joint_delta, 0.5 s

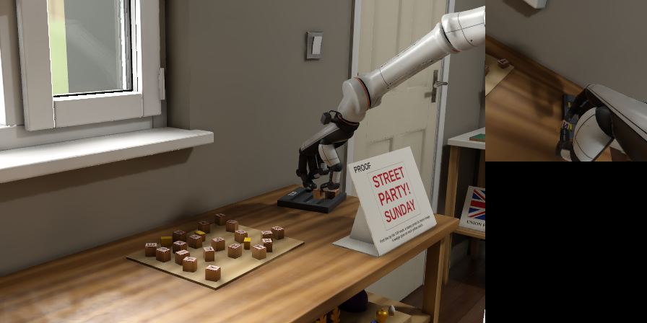R joints 27 17 104 -6 33 -10, 620 -259 816, -9 6 -99, 89 -45 -11, 7, tips 24 46 155, 26 85 157, 9 64 89, -14 60 80, -32 60 73. Torso joints 349. Base. Camera 179 1162 1218, 42 -88 -21, -90 -43 1

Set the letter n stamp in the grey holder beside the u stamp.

R613627316673663017493t501513495i502488494m500499501r500500500l501500500 B500500500
